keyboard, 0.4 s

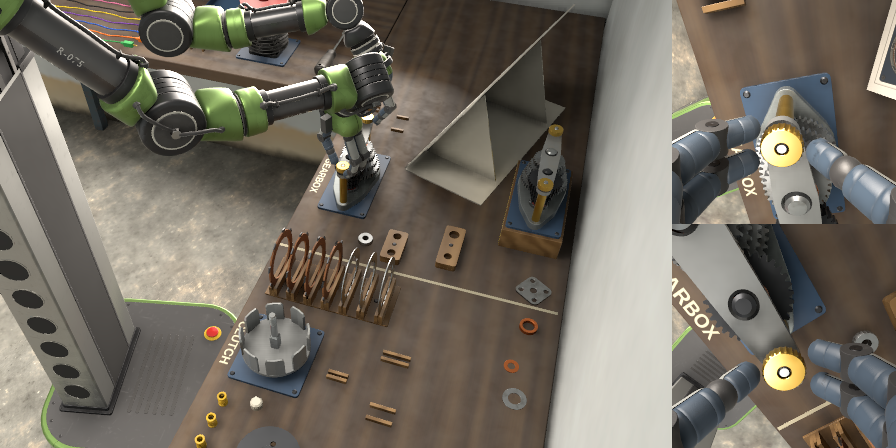R 4 916 1043, 3 100 -2, 70 -3 -71, 30, tips 0 -24 145, 12 23 147, -12 24 147. L 60 916 1199, -4 100 1, 82 4 -57, 28, tips 0 23 144, 12 -23 147, -12 -22 146. Base. Camera 1863, -1 72 69, 100 1 0

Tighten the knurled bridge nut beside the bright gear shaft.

R> f2 s1 q12 middle 0 0 -1 L> f1 q12 z2 thumb 0 1 1 middle 0 0 1
